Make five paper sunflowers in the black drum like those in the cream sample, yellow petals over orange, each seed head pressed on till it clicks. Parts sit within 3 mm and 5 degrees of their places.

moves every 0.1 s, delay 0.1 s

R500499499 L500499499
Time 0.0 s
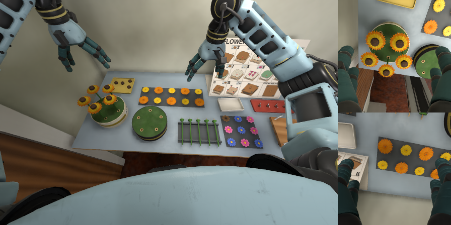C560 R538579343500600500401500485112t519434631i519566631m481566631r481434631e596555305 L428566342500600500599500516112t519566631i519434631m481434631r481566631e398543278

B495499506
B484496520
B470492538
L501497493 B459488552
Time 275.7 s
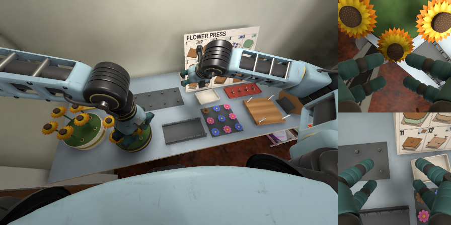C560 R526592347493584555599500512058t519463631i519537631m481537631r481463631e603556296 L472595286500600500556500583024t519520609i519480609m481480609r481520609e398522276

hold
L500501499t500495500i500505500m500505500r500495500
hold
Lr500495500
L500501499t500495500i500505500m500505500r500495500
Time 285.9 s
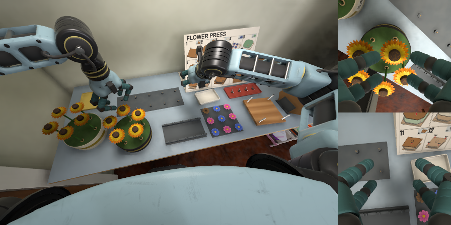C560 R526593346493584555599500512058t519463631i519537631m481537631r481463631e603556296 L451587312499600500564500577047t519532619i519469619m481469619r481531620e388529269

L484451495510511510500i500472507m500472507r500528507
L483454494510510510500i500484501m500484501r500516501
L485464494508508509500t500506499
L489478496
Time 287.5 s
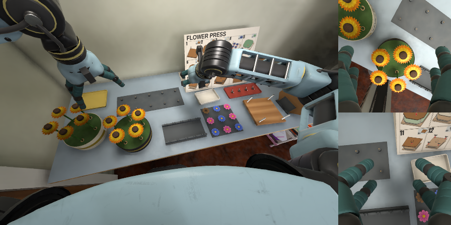C560 R526593347493584555599500512058t519463631i519537631m481537631r481463631e603556296 L444569311487598514574500567112t519566631i519434631m481434631r481566631e387522262

L500500499
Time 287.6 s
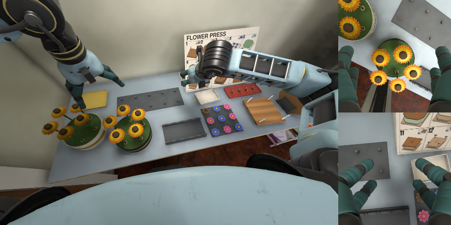C560 R526593347493584555599500512058t519463631i519537631m481537631r481463631e603556296 L444569311487598514574500567112t519566631i519434631m481434631r481566631e387522262

done
